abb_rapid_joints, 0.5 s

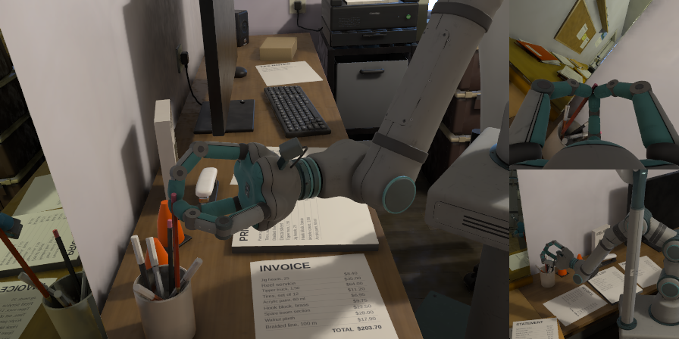R joints -73 2 51 96 12 -64 76, 340 623 257, 47 88 8, 87 -47 14, 4, tips 0 -15 160, 9 6 161, -9 5 161. Camera -105 968 590, 58 -67 -47, -78 -63 -5
MoveAbsJ [-72.5,1.9,51.1,96.0,11.5,-64.3,76.2], vmax, fine, tool0;
g_MoveTo 4.3;
Set_thumb [0.0,-15.1,160.3];
Set_index [9.0,5.7,160.8];
Set_middle [-8.6,5.4,160.9];

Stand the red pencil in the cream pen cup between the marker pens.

MoveAbsJ [-71.3,11.4,54.7,89.4,9.8,-70.6,78.1], vmax, fine, tool0;
g_MoveTo 0.4;
Set_thumb [0.0,-12.5,158.2];
Set_index [5.5,2.9,157.4];
Set_middle [-4.9,2.6,157.3];
